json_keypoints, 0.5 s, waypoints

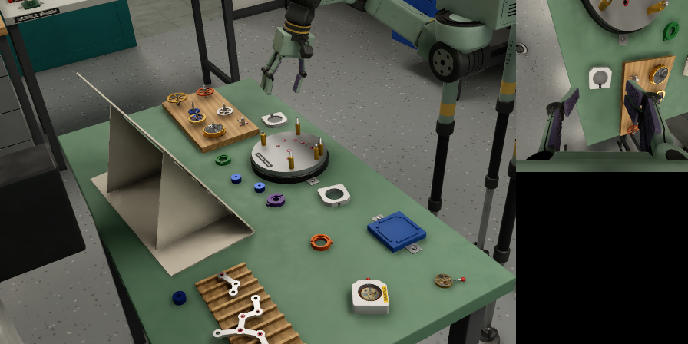R 631 -189 103, 27 -12 -96, 96 -6 28, 75. Camera 1222 970 729, -33 -76 -56, -89 45 -9
{"arm": {"points": [599.4, -174.3, 217.9, 585.7, -185.8, 90.0, 677.2, -191.5, 116.3]}}

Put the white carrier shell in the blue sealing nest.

{"arm": {"points": [653.8, -200.3, 159.0, 606.0, -194.9, 39.1, 701.0, -204.9, 38.9]}}
